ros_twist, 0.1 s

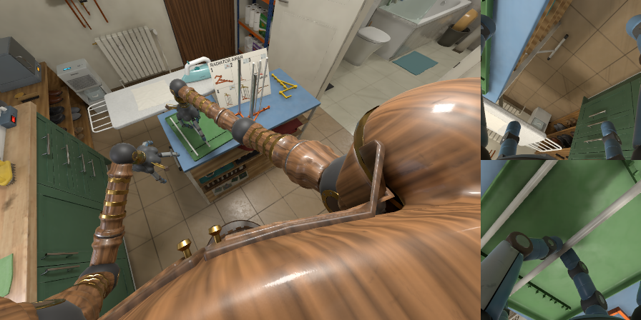R 840 -32 58, 4 1 -100, 24 -97 0, 2, tips 0 -10 177, 141 0 162, 0 11 177, -140 0 163. L 641 212 100, 38 -7 -92, -92 2 -38, 195, tips 0 110 179, 110 0 179, 0 -110 179, -110 0 179. Base. Camera 98 -24 855, 43 -20 -88, -42 -91 0

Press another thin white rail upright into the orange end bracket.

right_twist: {linear: {x: -0.040, y: -0.049, z: 0.075}, angular: {x: 0.15, y: -0.31, z: 0.15}}
right_gripper: {position: 0.000}
right_thumb: {thumb_x: 0.000, thumb_y: 0.000, thumb_z: 0.000}
right_index: {index_x: 0.000, index_y: 0.000, index_z: 0.000}
right_middle: {middle_x: 0.000, middle_y: 0.000, middle_z: 0.000}
right_ring: {ring_x: 0.000, ring_y: 0.000, ring_z: 0.000}
left_twist: {linear: {x: -0.002, y: -0.003, z: 0.003}, angular: {x: 0.00, y: 0.00, z: 0.00}}
left_gripper: {position: 0.195}
left_thumb: {thumb_x: 0.000, thumb_y: 0.000, thumb_z: 0.000}
left_index: {index_x: 0.000, index_y: 0.000, index_z: 0.000}
left_middle: {middle_x: 0.000, middle_y: 0.000, middle_z: 0.000}
left_ring: {ring_x: 0.000, ring_y: 0.000, ring_z: 0.000}
cmd_vel: {linear: {x: 0.000, y: 0.000}, angular: {z: 0.00}}
